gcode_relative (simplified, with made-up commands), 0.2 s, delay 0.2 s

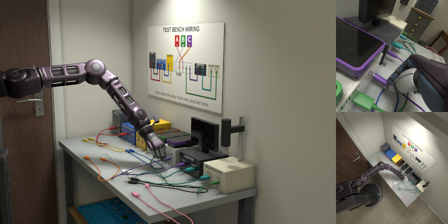R -47 -719 39, 9 -30 -95, -96 -28 0, 0, tips 12 33 106, 14 44 106, 6 36 63, -9 34 55, -18 33 50. Base. Camera -1514 -351 523, 95 -25 -19, -26 -97 0

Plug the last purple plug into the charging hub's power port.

G91 G1 X0.3 Y-2.5 Z0.5 A0.1 B-0.5 C-2.2 S0.0
M100 (thumb) 1.8 16.4 -7.8
M100 (index) 3.6 -15.6 -8.8
M100 (middle) 0.0 0.1 -2.3
M100 (ring) 0.0 0.0 -1.4
M100 (little) 0.7 0.0 -1.6
